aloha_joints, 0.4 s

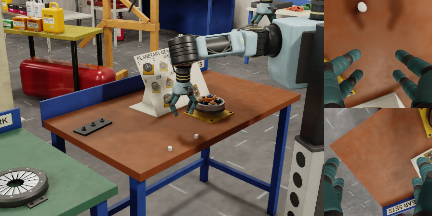R joints 114 11 -104 55 -66 97 132, 564 -79 363, 0 0 -100, 0 100 0, 112, tips 19 -66 131, 19 66 131, -19 66 131, -19 -66 131. L joints 89 103 -112 126 76 -70 -62, 306 414 92, 1 -1 -100, -5 100 -1, 50, tips 18 33 131, 19 -33 131, -19 -33 131, -19 33 131. Torso joints 741. Base. Camera -1178 924 723, 89 -25 -37, -27 -96 1
[1.547, 1.805, -1.957, 2.199, 1.328, -1.229, -1.090, 0.44, 0.018, 0.033, 0.131, 0.019, -0.033, 0.131, -0.019, -0.033, 0.131, -0.019, 0.033, 0.131, 1.998, 0.197, -1.808, 0.957, -1.145, 1.695, 2.308, 1.00, 0.019, -0.066, 0.131, 0.019, 0.066, 0.131, -0.019, 0.066, 0.131, -0.019, -0.066, 0.131, 0.741, 0.000, 0.000, 0.000]

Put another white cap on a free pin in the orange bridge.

[1.465, 2.146, -2.018, 2.209, 1.277, -1.102, -1.561, 0.45, 0.018, 0.033, 0.131, 0.019, -0.033, 0.131, -0.019, -0.033, 0.131, -0.019, 0.033, 0.131, 1.997, 0.196, -1.809, 0.955, -1.146, 1.694, 2.306, 1.00, 0.019, -0.066, 0.131, 0.019, 0.066, 0.131, -0.019, 0.066, 0.131, -0.019, -0.066, 0.131, 0.741, 0.000, 0.000, 0.001]
